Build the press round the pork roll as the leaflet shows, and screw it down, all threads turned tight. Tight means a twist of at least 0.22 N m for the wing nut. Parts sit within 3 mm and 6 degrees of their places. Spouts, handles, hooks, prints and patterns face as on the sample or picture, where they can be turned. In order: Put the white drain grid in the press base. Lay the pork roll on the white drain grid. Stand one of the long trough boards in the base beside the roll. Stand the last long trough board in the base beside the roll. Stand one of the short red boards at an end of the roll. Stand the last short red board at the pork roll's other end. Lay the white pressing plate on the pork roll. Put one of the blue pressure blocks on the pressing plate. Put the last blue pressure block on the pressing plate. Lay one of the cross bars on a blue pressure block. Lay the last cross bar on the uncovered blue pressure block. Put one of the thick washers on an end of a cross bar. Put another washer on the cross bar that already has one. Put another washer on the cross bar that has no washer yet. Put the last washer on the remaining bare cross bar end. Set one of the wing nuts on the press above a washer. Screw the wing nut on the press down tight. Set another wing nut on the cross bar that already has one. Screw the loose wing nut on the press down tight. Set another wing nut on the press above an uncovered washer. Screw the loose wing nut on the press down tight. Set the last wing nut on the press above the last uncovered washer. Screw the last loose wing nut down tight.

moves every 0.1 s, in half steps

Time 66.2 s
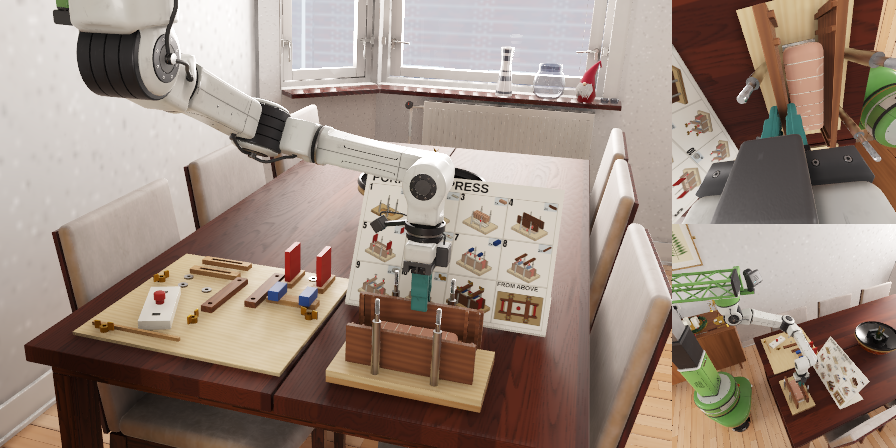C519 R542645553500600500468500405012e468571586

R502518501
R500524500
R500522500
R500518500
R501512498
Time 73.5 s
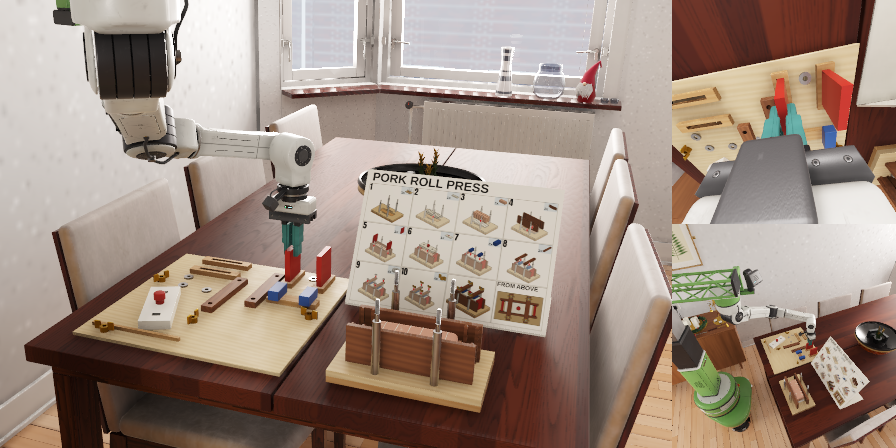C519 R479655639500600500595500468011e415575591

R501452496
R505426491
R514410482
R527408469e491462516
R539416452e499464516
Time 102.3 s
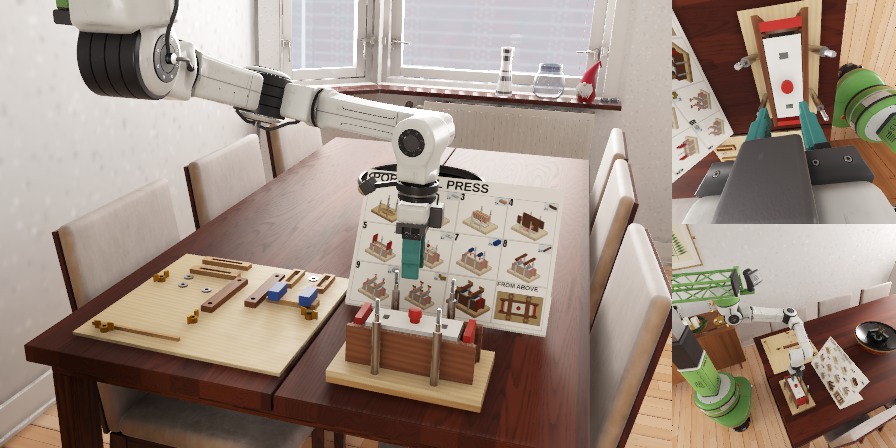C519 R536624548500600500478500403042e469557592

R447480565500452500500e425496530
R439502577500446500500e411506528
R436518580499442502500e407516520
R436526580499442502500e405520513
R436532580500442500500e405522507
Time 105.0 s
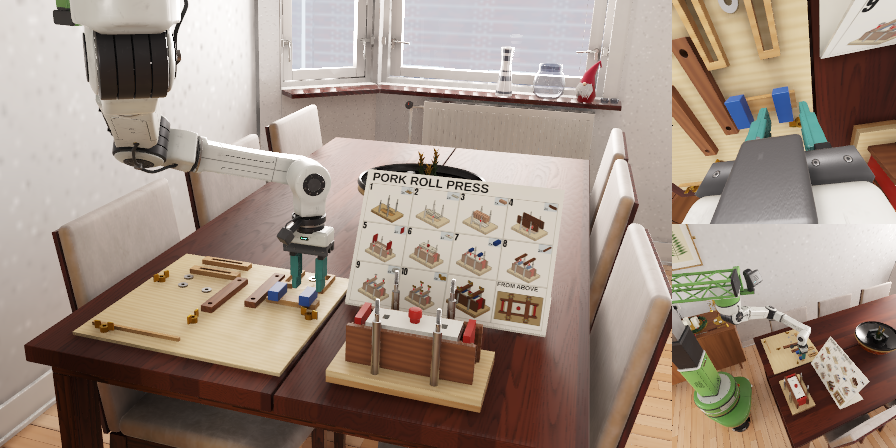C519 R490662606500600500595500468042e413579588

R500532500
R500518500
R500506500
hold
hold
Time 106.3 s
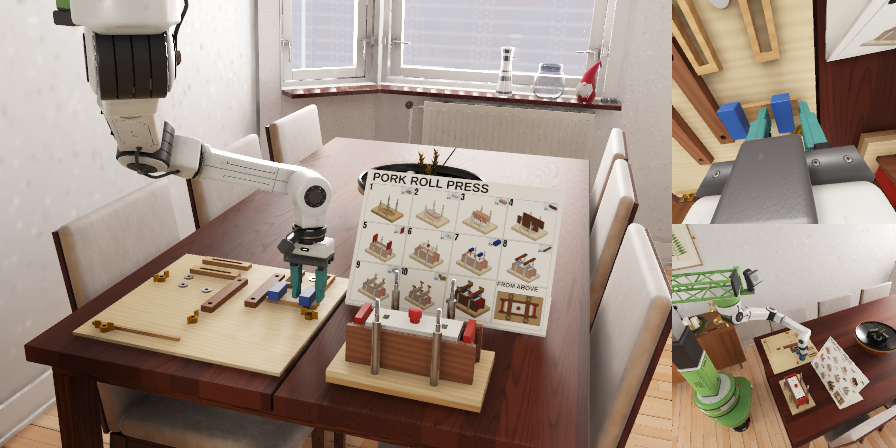C519 R489667606499600500595501468041e414580587

hold
R501498498500500500464
hold
hold
R500492500
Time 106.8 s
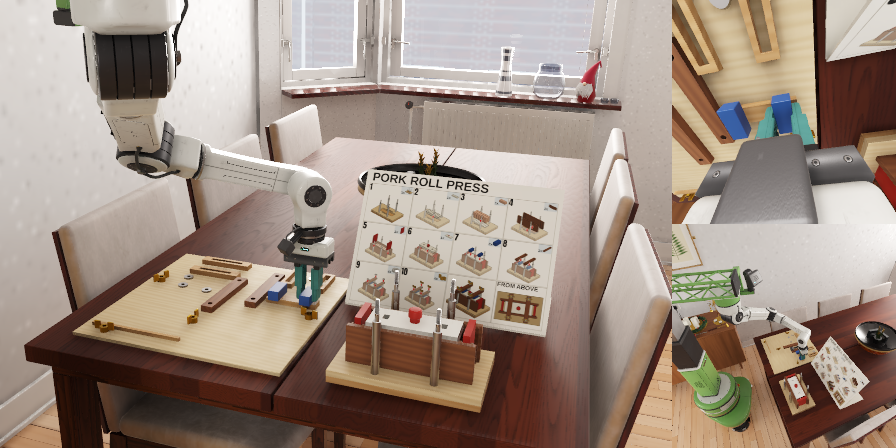C519 R490666606499600500595501468023e414580587

R500478500
R501452496
R507426492
R516408482e495458522
R529404468e507458523
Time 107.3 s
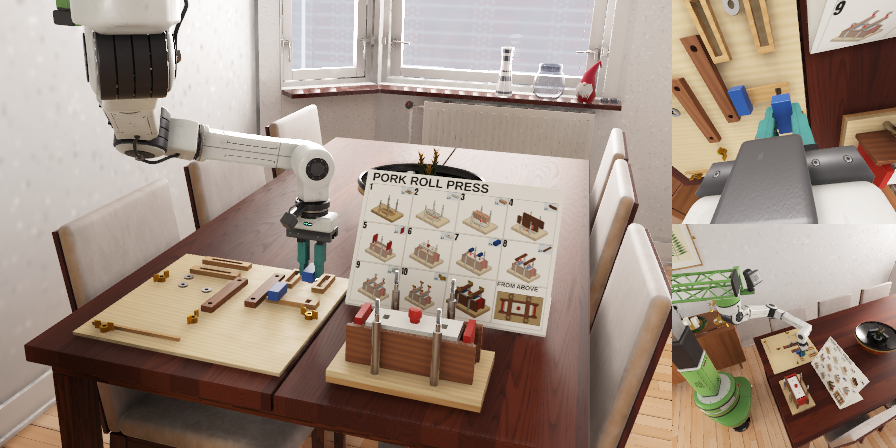C519 R492649603499600500595501468023e412574590

R543410453500500500500e524464523
R555420442e537474521
R561430436e553480519
R565440429e563486514
R568450425e572490511
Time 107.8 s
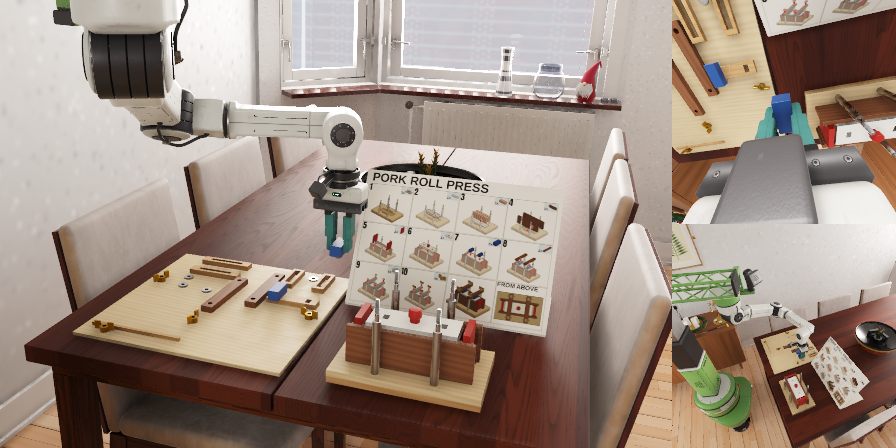C519 R507630587499600500595501468023e424568596

R572458422e580492507
R574464421e588496501
R575466417e592498494
R575470417e596496489
R575470419501500498500e595492485
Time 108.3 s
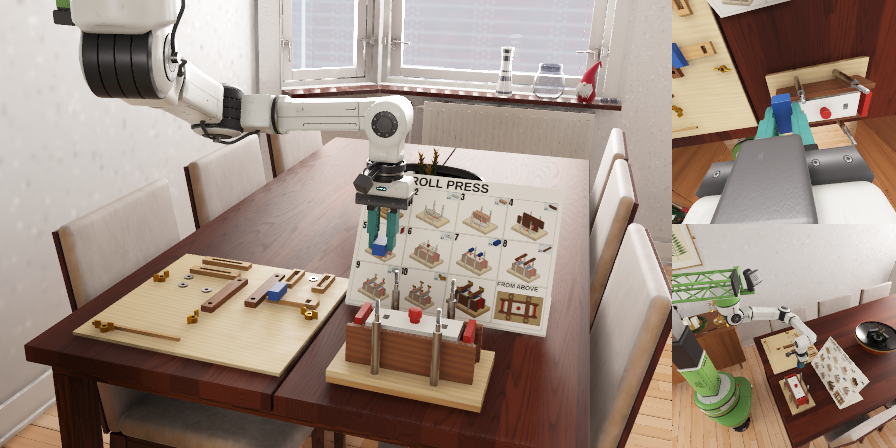C519 R525622568499600500595501468023e447566595

R575472419e597490479
R575476417e600490471
R575486417e598494464
R574498421e591498458
R562520432e572508458
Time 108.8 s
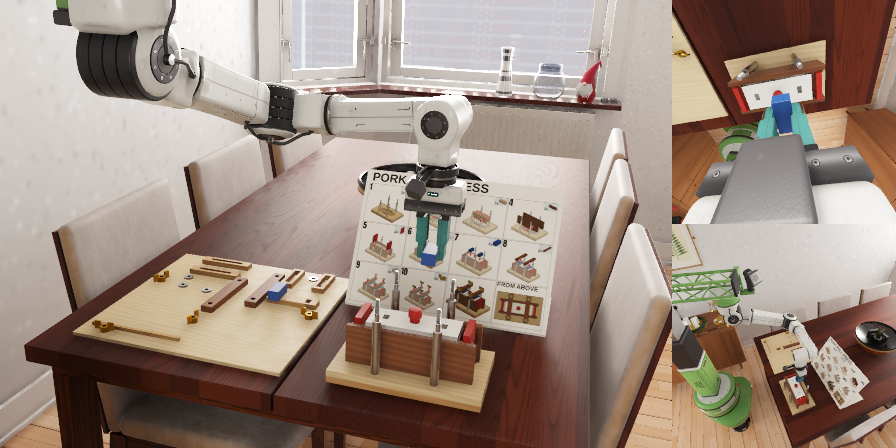C519 R547618545499600500595501468023e473564587

R545544452
R526568473
R510582489
R503576497
R500558500e492522491
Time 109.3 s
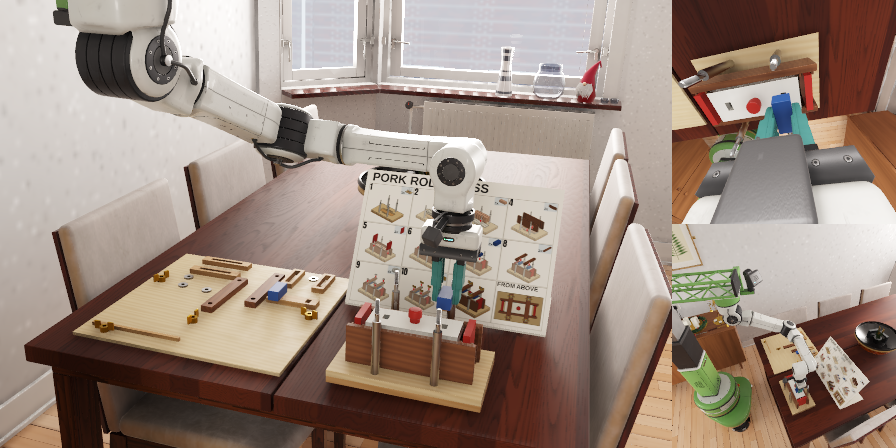C519 R551636539500600500595500468023e479572579

R500534500
R499514502
hold
hold
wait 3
R498510499
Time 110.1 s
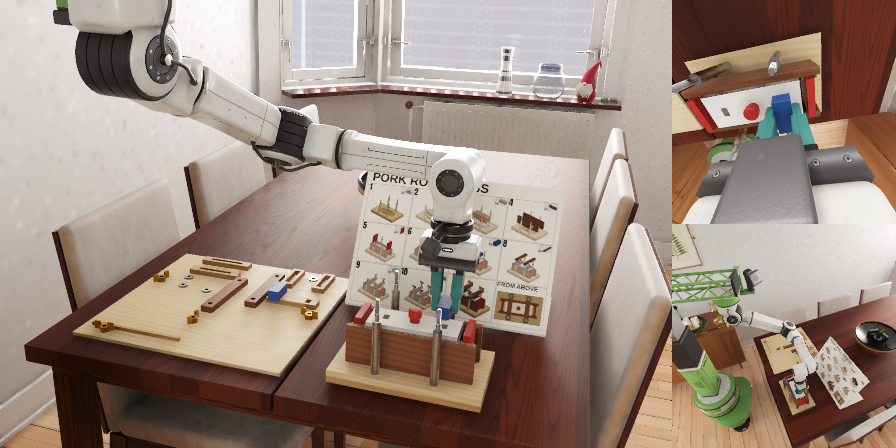C519 R551639540500600500595500468023e479574579

R498520499
R498524499
R500522500
R500520500
R500514500
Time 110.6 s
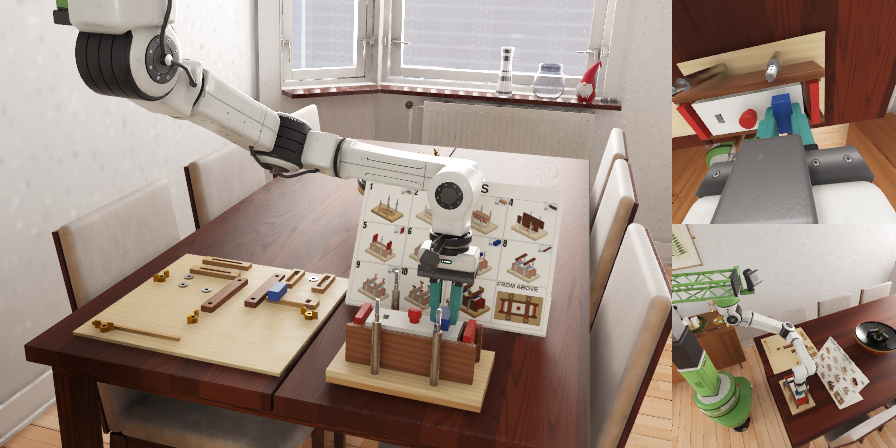C519 R551645539500600500595500468023e478576577

R501506498
hold
hold
hold
R500500500500500500519
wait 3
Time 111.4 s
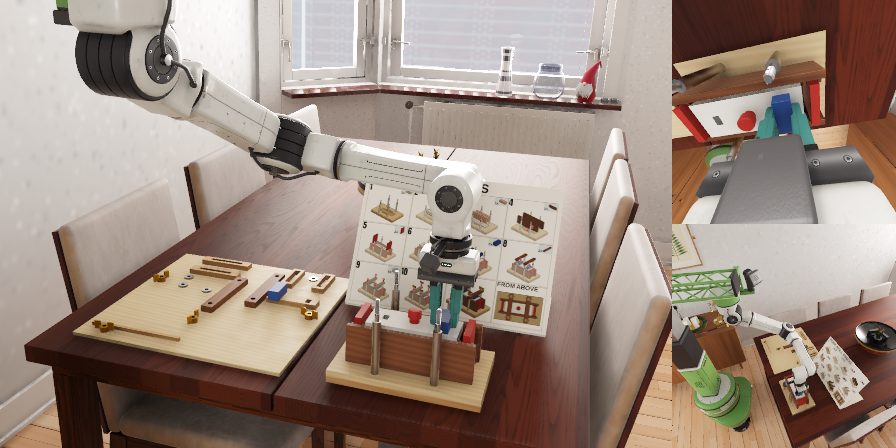C519 R551645539500600500595500468026e478577577

hold
hold
hold
hold
R500492500
R500478500
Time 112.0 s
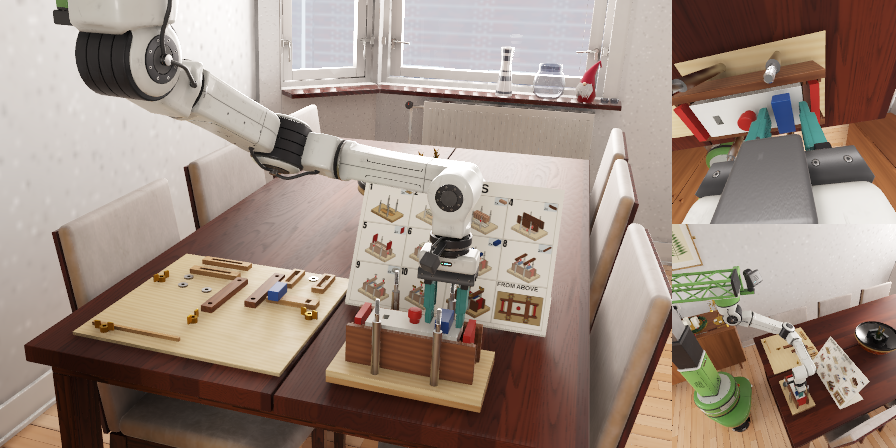C519 R551645539500600500595500468042e478577577

R500454500
R500428500e505466518
R494414504e503458524
R488414511e496460526
R473430525e475470532
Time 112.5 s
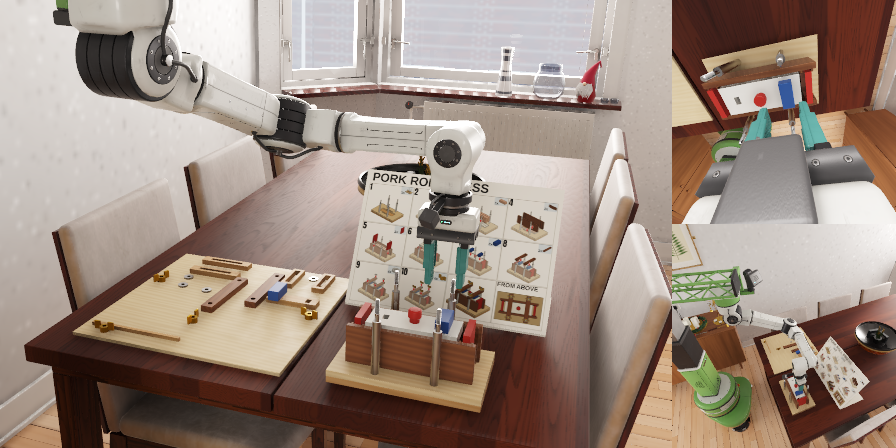C519 R550625541500600500595500468042e478569582

R452452545e450480538
R433474562e423492544
R423494570e409500542
R420508573e400504537
R419516575e398506530
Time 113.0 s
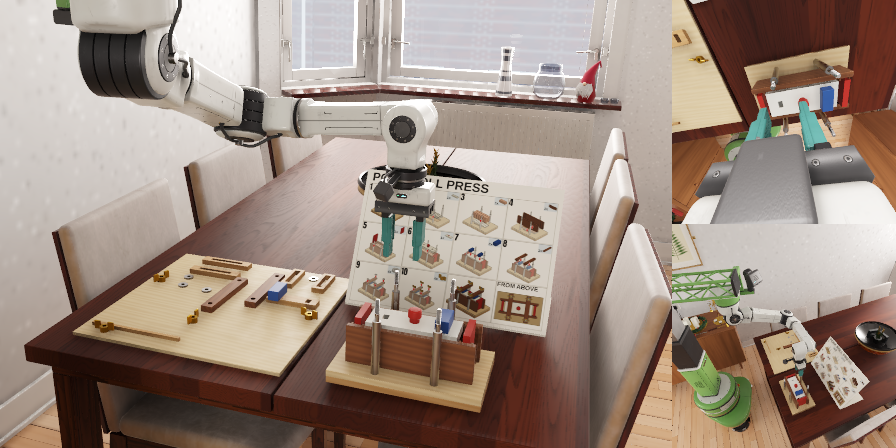C519 R531622558500600500595500468042e459566592

R419520575e398506524
R420520573e398504517
R420520573e400502510
R421520575e399500505
R419522575e403498500
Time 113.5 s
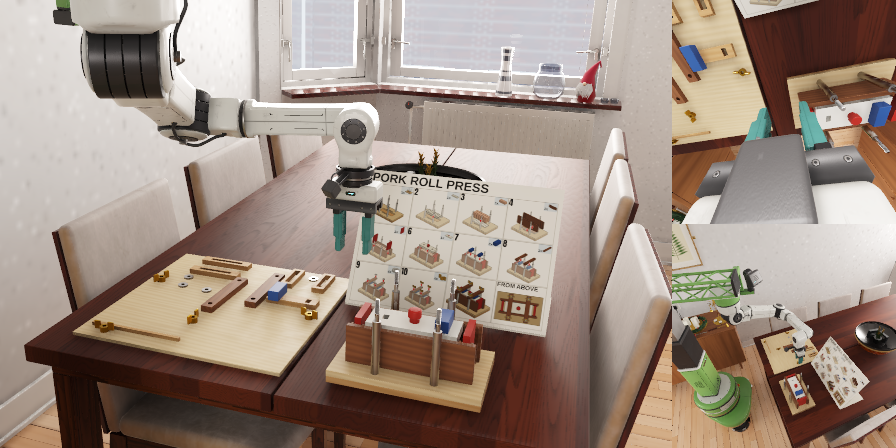C519 R510628578500600500595500468042e432568596

R420520573e407496495
R420520573e411494490
R421520575e416492487
R421524575e423492485
R422528571e430496482
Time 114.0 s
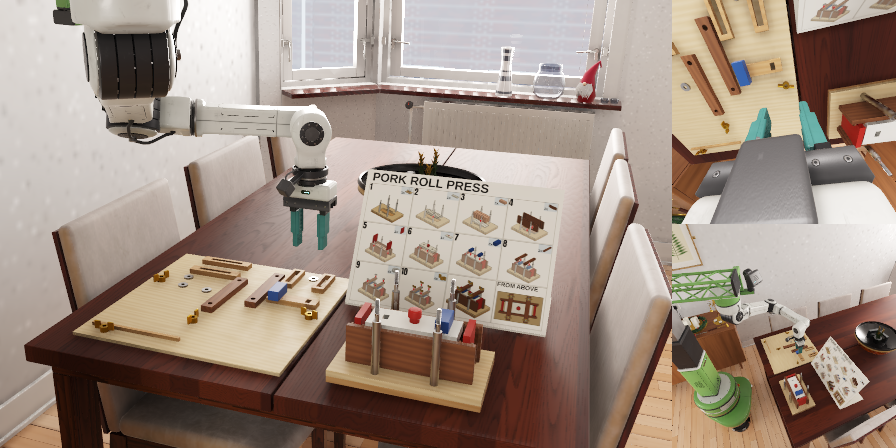C519 R491633595500600500595500468042e408566593

R425536568e438504478
R428546565e449508477
R440558554e465516478
R459568537e483522482
R477566520
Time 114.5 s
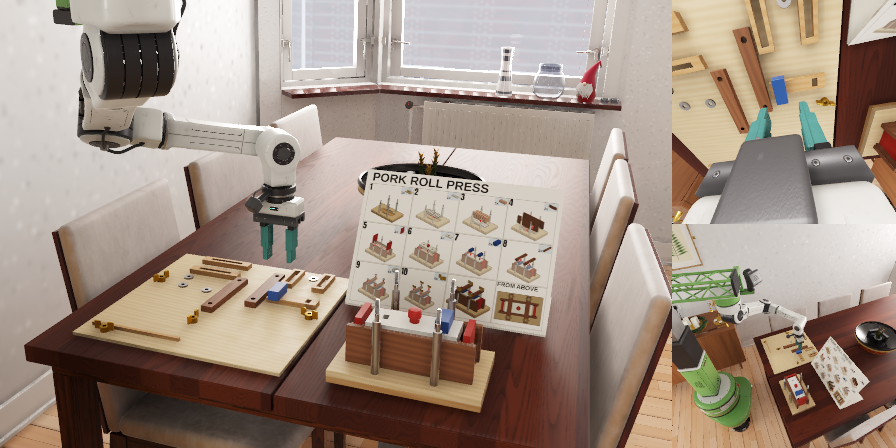C519 R473648611500600500595500468042e397569588

R491550510
R499530502
R502512501500500500500
hold
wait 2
R500500500
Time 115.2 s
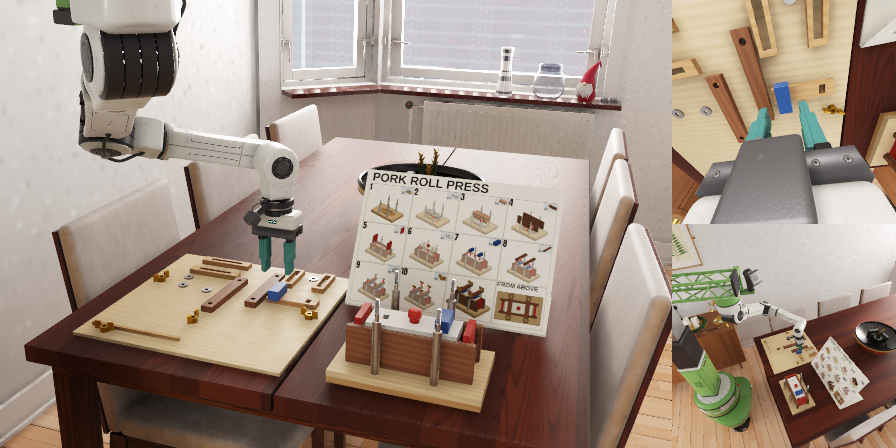C519 R473654612500600500595500468042e398573586

hold
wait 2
R500512500
R500526500
R498542499
R498550499
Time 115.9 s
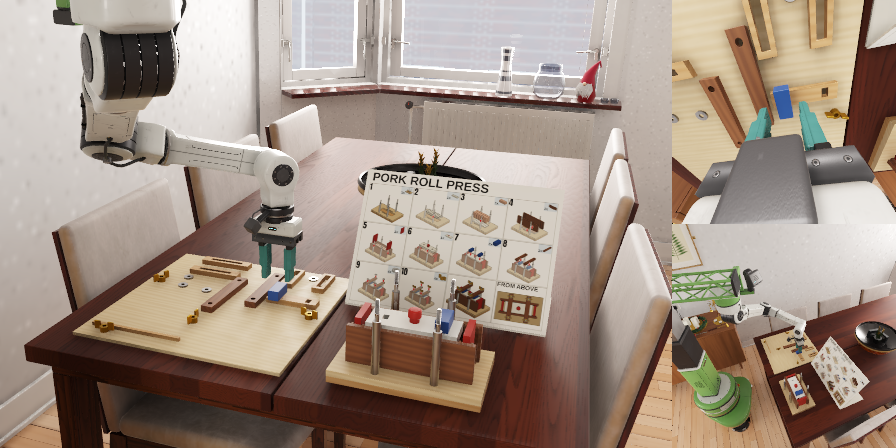C519 R473659612500600500595500468042e399575585

R500546500
R500532500
R500516500e506502502
hold
hold
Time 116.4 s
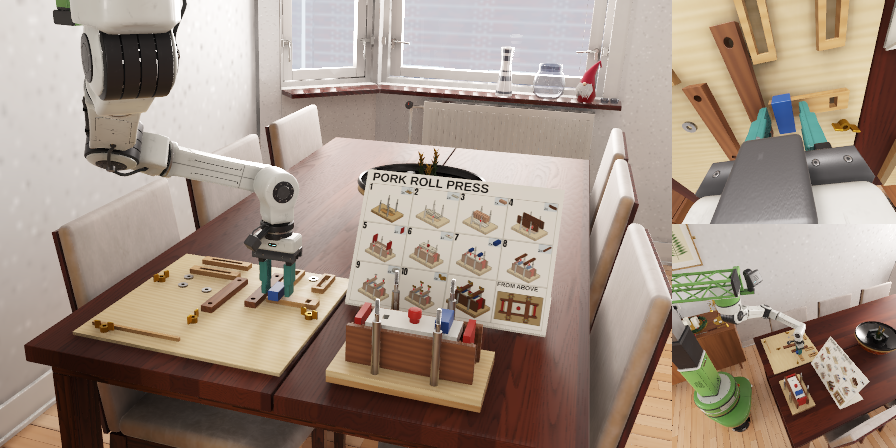C519 R473667612500600500595500468042e401578584

R501500498
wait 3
R500500500500500500460
R500498500500500500460
R500498500500500500460
hold
hold
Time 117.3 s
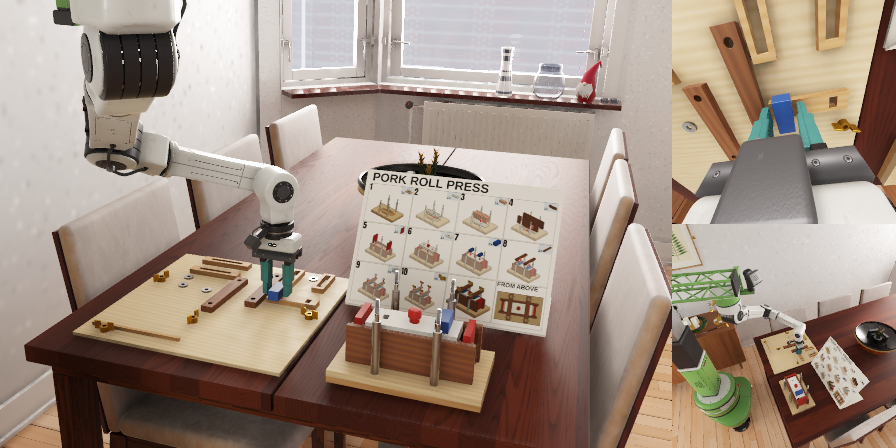C519 R473667612500600500595500468032e401578584

R500500500500500500464
hold
hold
R500492500
R500478500
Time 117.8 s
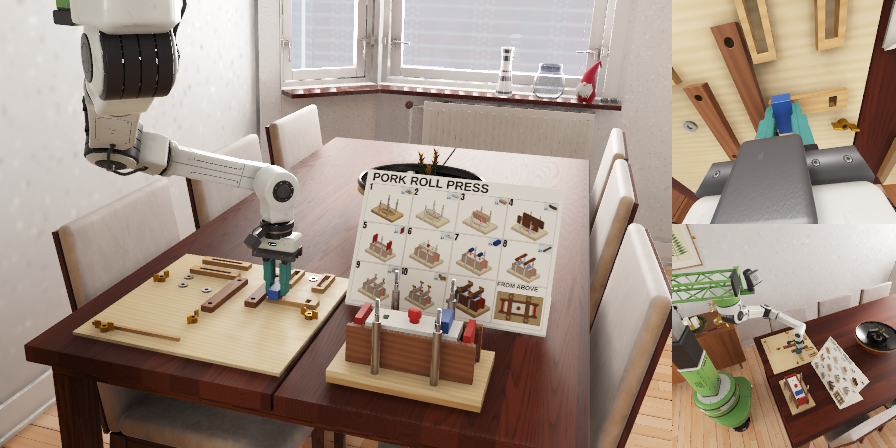C519 R473666612500600500595500468023e401578584

R507456492
R518434478
R534426461
R548430442e518478521
R559440429e533484521
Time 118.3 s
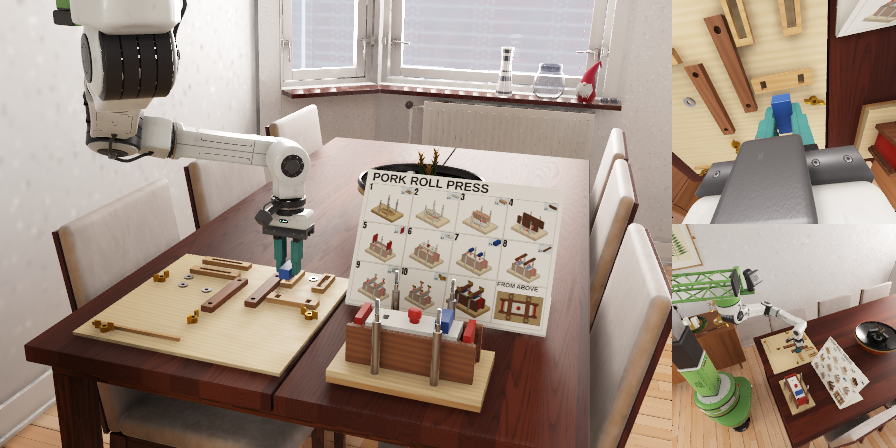C519 R481649602500600500595500468023e401573587

R565446422e544492521
R566452420e553498517
R566454420e560500517
R566454420e567502515
R566456419e573502513
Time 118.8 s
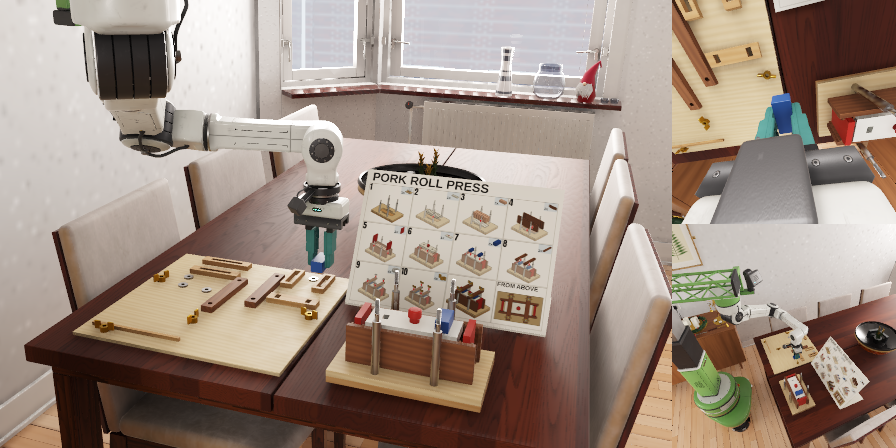C519 R498636581500600500595500468023e415572592

R566454419e580500511
R566454420e584500508
R566454420e591498504
R568454421e597496500
R566460420e599496494
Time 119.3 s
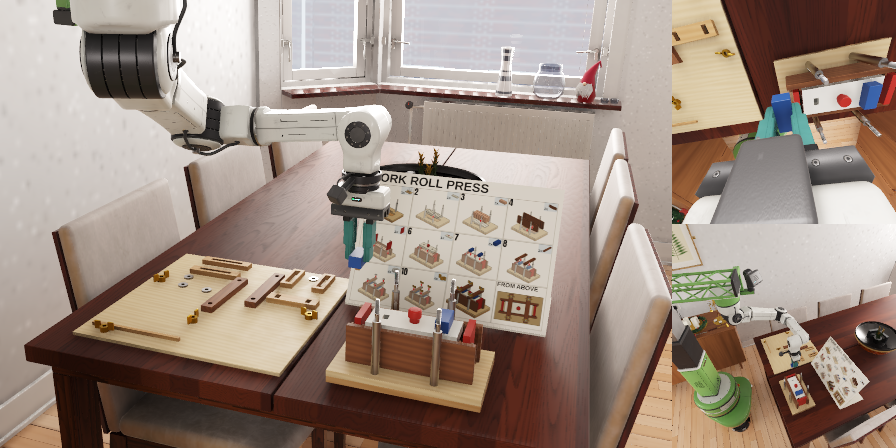C519 R516624560500600500595500468023e438571594

R563470424e595498487
R553492435e577504483
R538520455
R523546476
R509566490
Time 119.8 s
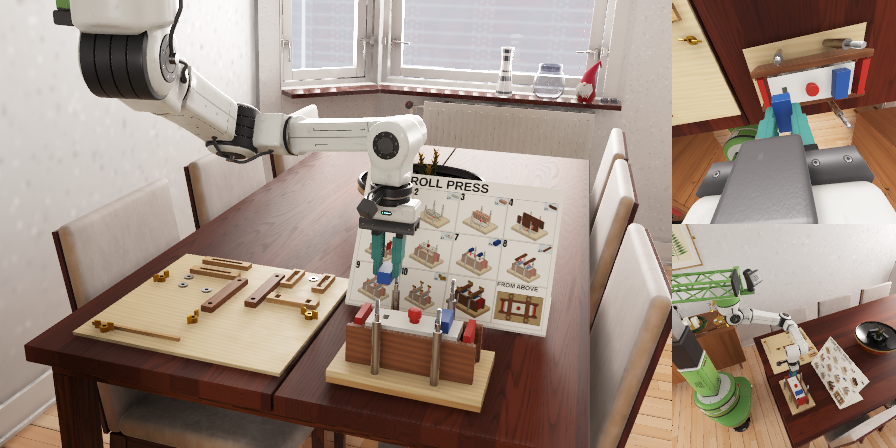C519 R527628548500600500595500468023e455574590

R501570496
R498556499
R500534500e496510494
R500514500
hold
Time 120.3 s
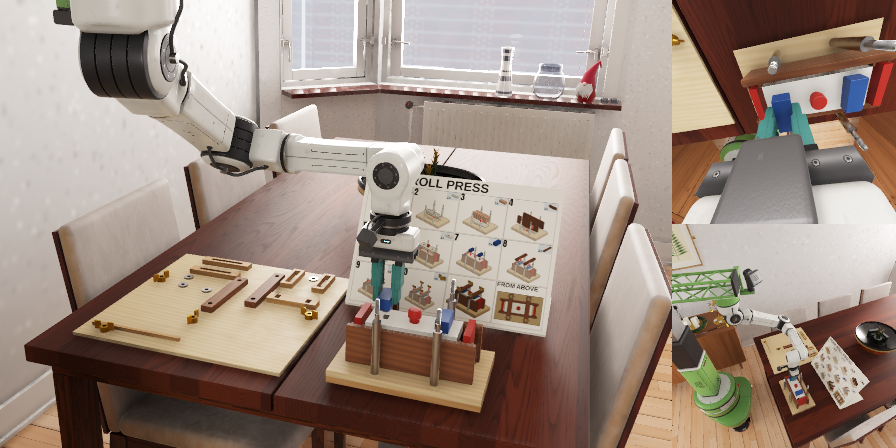C519 R526639548500600500595500468023e454579587

hold
R500498500
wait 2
R500510500
R500520500
R500524500
R500522500
